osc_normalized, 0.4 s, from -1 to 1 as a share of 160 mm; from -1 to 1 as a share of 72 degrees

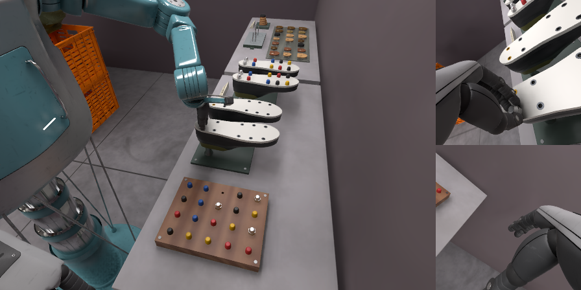R 407 -196 240, 0 0 -100, 100 0 0, 96, tips 15 -12 123, 21 106 124, 4 106 125. L 372 324 122, 0 0 -100, 39 -92 0, 11, tips 15 -33 124, 24 -58 126, 7 -60 126. Base. Camera 627 -218 586, -26 68 -68, 94 34 -1

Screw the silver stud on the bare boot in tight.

[0.000, 0.000, 0.000, 0.000, 0.000, 0.000, -1.00, 0.000, 0.000, 0.000, 0.000, 0.000, 0.000, 0.000, 0.000, 0.000, -0.003, -0.004, 0.004, 0.005, -0.005, -0.226, 1.00, 0.006, -0.031, -0.014, 0.000, 0.011, -0.007, -0.006, 0.017, -0.009, 0.000, 0.000, 0.000]
